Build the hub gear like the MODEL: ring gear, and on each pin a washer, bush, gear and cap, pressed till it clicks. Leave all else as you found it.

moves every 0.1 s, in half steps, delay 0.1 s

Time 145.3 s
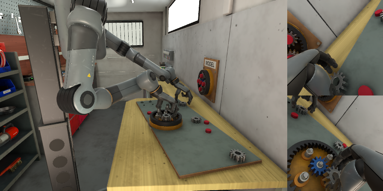C517 R529588450501600500597499523040t517518623i526573624m506576625r486542556e449541373 L566598524500600500403500526064t517494624i527411625m506416625r487460566e465509547

R498514500 L500508500t500496500i500503500m500506500
R500498500 L500498500i500503500m500506500
Lt500496500i500503500m500502500
Lt500496500i500504500m500500499
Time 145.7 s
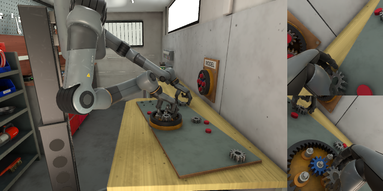C517 R529588450501600500597499523040t518518623i526573624m506576625r486543556e449541373 L566599524500600500403500526056t517491624i527415625m506422625r487460566e465509546

Lt500496500
Lt500496500i500504500
Lt500501499i500505499
Rt501520497m500490497 Lt500502500
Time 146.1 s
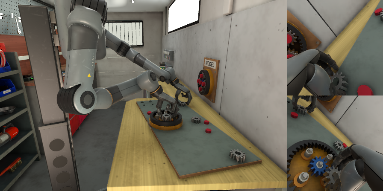C517 R529588450501600500597500523040t518517623i526573624m506576625r486543556e449541373 L566599524500600500403500526050t517487624i527419625m506423624r487460566e465509547

Lt500502500i500497500m500496500
R500498500 L500498500m500495500
R498494500 L500496500
Li500498500
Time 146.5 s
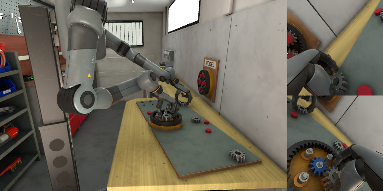C517 R529588450501600500597500523040t517517624i526573624m506576624r486543556e449541373 L566599524500600500403500526053t517489624i527419625m506419624r487460566e465509547

R496496499500498500500
L500504500
R498500500500498500500 L500506498
R500504500500498500500 L500506498
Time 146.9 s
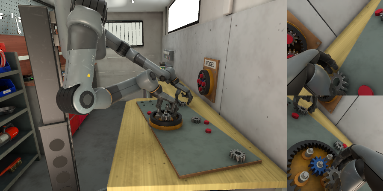C517 R529587450500600500597500524040t517517624i526573624m506576624r486543556e449541373 L566599524500600500403500526055t517489624i527417625m506418624r487460566e465509547

R500506500
R500508500
R500508500
R500508500
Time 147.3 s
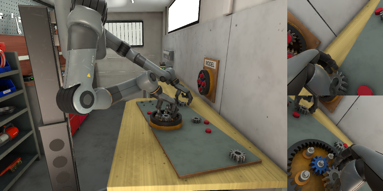C517 R529589450500600500597500525040t517517624i526573624m506576624r486543556e449541373 L566599524500600500403500526055t517489624i527417625m506418624r487460566e465509546

R500508500
hold
hold
Rt500520496i500492499
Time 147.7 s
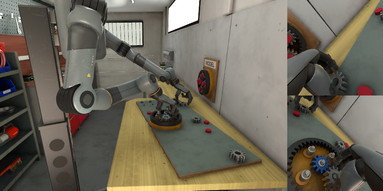C517 R529590450500600500597500525040t517518624i526573624m506576624r486543556e449541373 L566599524500600500403500526055t517489624i527417625m506418624r487460566e465509546

hold
Rt500516497i500493499m500492498 Lt500498500i500502500m500502500
Rt500506499i500497499m500497499 L496500499t500495500i500505500m500505500
Rt501499500i500500499m500501500 L494500499
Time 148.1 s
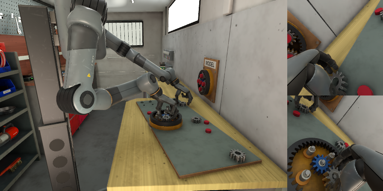C517 R529590450500600500597500525040t517518624i526573625m506576624r486543556e449541373 L566599524500600500403500526055t517489624i527418625m506418624r487460566e465509546

Rt501498500i500501500 Lt500495500i500505500m500505500
Rt500498500i500501500m500501500 Lt500496500i500505500m500504500
Rt500498500i500502500m500502500 Lt500496500i500505500m500501500
R500500500t500496500i500504500m500504500 Lt500498500i500501500
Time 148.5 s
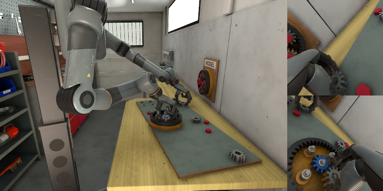C517 R529591450500600500597500525045t518515624i526575624m506578625r486543556e449541373 L565599524500600500403500526045t517484624i526423625m506423624r487460566e465509547

Rm500502500 Lt500491498i500504499m500504499r500500499
Rt500498500i500503500r500499503 Lt501483497i499507499m500508498r500500497
Rr500499505 Lt501481496i499509498m500510498
Rt499500500r500498504 Lt502480496i499511498m500511498r500500497
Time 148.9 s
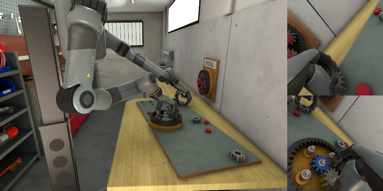C517 R529591450500600500597500525051t518513624i526579624m506581625r486543557e449541373 L565600524500600500403500526042t517482623i526425625m506424624r487460565e465509547

Lr500500497
hold
R500498500t500497500i500503500m500502500r500500502 L500496500r500500497
R500486500t500491500i501508501m500507500r500499503 L498484500t502482497i499509499m500508498
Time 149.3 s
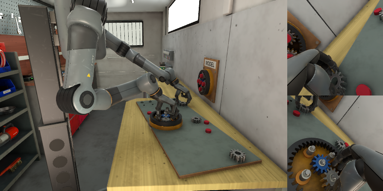C517 R529591450500600500597500525051t517513624i527579624m506581625r487541561e449541373 L565600524500600500403500526040t517482623i526426624m506425624r487460561e465509547

R504474501t500483499i501513500m500513500r500499504 L498468498t501486498i499507499m500506498r500499497
R522474505500492500500i501514500m500514500r500499504 L488450482
R541480512500484500500t500492500i501509500m500509500 L475438462500498500500t501485498m500507498r500499498
R550492515500474500500 L458450438500494500500t502483497i499509499m500508498r500499499
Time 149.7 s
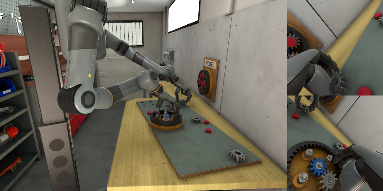C517 R531587451500600500596500527077t517499623i528592625m506592625r487540565e451541373 L564593523500600500403500526041t517482624i526426625m506425624r487459558e462508550

R552502515500468500500 L446472418500492502500t502481496i499510498m500509497r500499499
R551504513502466500500 L440484407500490502500t502480496m500510497r500499499
R547506512502466500500 L440486407500488500500e473532494
R545506512500466500500 L438486407500488500500e477534489
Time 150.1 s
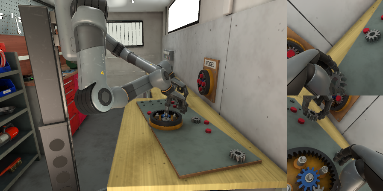C517 R542586454500600500588500547083t517497624i528596625m506596625r487540566e465541371 L554586507500600500402500520040t517482624i526426625m506425624r487458557e454511554

R545504512500466500500 L440488407500488500500e482536481
R543504512502466500500 L440488407500488500500e487536474
R543504512502466500500 L440488409500488500500e492534471
R543506512502466500500 L443490414500490500500e496532469
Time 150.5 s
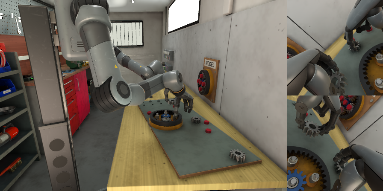C517 R551587457500600500573500568083t517497624i528596625m506596625r487540566e479536369 L541583487500600500401500510040t517482624i526426625m506425624r486457556e450519550

R545506512502466500500 L452494425500492502500
R547506512500466500500 L466506451500494502500
R548506515500466500500 L483518476
R547508514502468500500 L495518493
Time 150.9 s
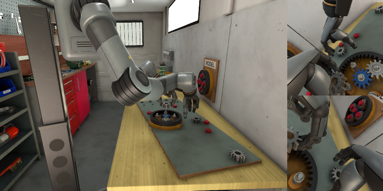C517 R561589459500600500553500585083t517497624i528596625m506596625r487540566e493530369 L530582471500600500400500504040t517482624i526426625m506425624r486457556e449525544

R543510514502474500500
R529516508500484500500
R514520504500492500500
R502514500
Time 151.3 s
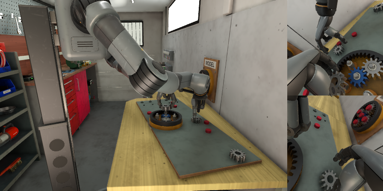C517 R570592462500600500536500593083t517497624i528596625m506596625r487540566e504525374 L530584471500600500400500504040t517482624i526426625m506425624r486457556e449527543

hold
hold
hold
hold
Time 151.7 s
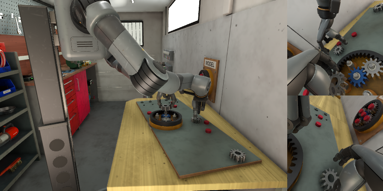C517 R570593462500600500535500594083t517497624i528596625m506596625r487540566e504525375 L530584470500600500400500504040t517482624i526426625m506425624r486457556e449526543

R500500500
R500502500t500505500i500496500m500495500 L498500500
R500506500 L498504498
R500508500500498500500i500496500m500495500 L500508498500502500500
R500508500t500504500i500496500m500495500 L500508498
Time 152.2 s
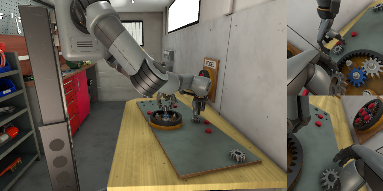C517 R570594462500600500535500594075t517501624i528593625m506592625r487540566e504526376 L530585470500600500400500504040t517482624i526426625m506425624r486457556e449527543

R500510500t500504500i500496500m500495500 L500508498500502500500
R500510500t500504500i500496500m500495500 L499508496
R498508500t500504500i500496500m500495500 L500508498500502500500
R498508500t500504500i500496500m500495500 L502506500
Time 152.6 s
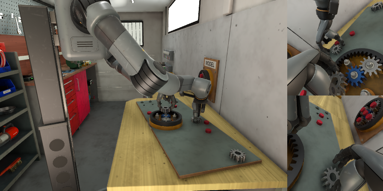C517 R571596462500600500534500594066t517505624i527588625m506586625r487540566e505526376 L530587470500600500400500505040t517482624i526426625m506425624r486457556e449527542

R500510500t500504500i500496500m500495500 L502506502
R500510500t500504500i500496500m500495500 L502506502
R500506500t500504500i500496500m500495500 L500508502
Rt500504500i500495500m500495500 L500508500
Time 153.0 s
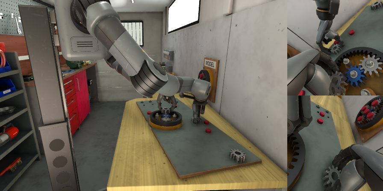C517 R570598462500600500534500594055t517510624i527583625m506580625r487540566e504527377 L530589470500600500400500506040t517482624i526426625m506425624r486457556e449527542

Rt500504500i500495500m500495500 L498506500
Rt500504500i500495500m500499500 L500504500
Rt500499500i500495500
Ri500495500
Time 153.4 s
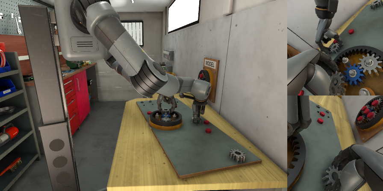C517 R571599462500600500534500594048t517513624i526577625m506577625r487540566e504527377 L530590470500600500400500506040t517482624i526426625m506426624r486457556e449528541

Ri499494500
Ri499494500
Rt500507499i500497499m500496499
Rt501515498i500495498m500493498r500500497
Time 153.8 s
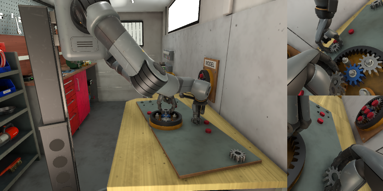C517 R571599462500600500534500594047t517511624i526572625m506577625r487540566e504527377 L530590470500600500400500506040t517482624i526426625m506426624r486457556e449528541

Rt501522497i499492498m500490497
Rt501519497r500500497
Rt501519497i499489498m500489497r500500497
Rt501519497r500500497
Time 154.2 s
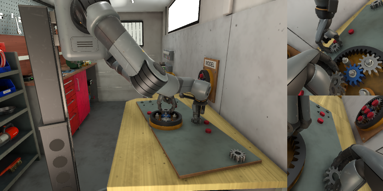C517 R571599462500600500534500594041t517516623i526571624m506575624r487540563e504527377 L530590470500600500400500506040t517482624i526426625m506426624r486457556e449528541

Rr500500497
R498498502r500500497
hold
hold
